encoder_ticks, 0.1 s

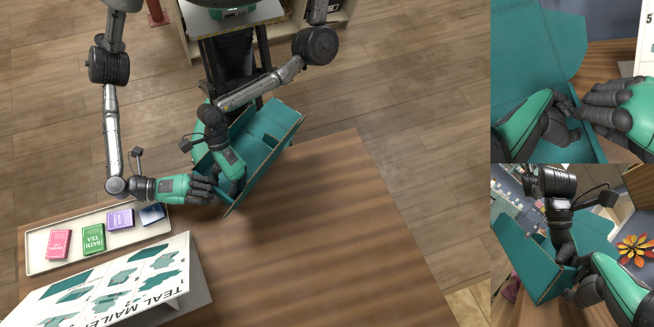R joints 12 32 -3 74 114 -78 -95, 460 -224 848, 20 65 -74, 22 70 68, 23, tips 15 29 124, 23 76 126, 4 59 124, -12 65 122, -27 67 109. L joints 49 -8 -82 72 0 -83 123, 465 -182 824, 24 -34 -91, -83 -56 0, 30, tips 15 -25 125, 21 -69 125, 4 -69 126, -12 -66 121, -27 -72 109. Torso joints 305. Base. Camera 700 -197 1598, -35 12 -93, 31 95 1
2187,2417,2013,2885,3340,1162,965,23,15,29,124,23,76,126,4,59,124,-12,65,122,-27,67,109,2603,1960,1116,2865,2047,1101,3445,30,15,-25,125,21,-69,125,4,-69,126,-12,-66,121,-27,-72,109,305,0,0,2048

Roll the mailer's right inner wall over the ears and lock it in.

2136,2415,2007,2947,3335,1229,982,22,15,29,125,20,38,115,17,95,128,-12,65,122,-27,67,109,2603,2001,1112,2904,2063,1149,3413,30,15,-25,125,24,-70,126,4,-69,126,-14,-72,123,-27,-72,109,305,0,0,2048
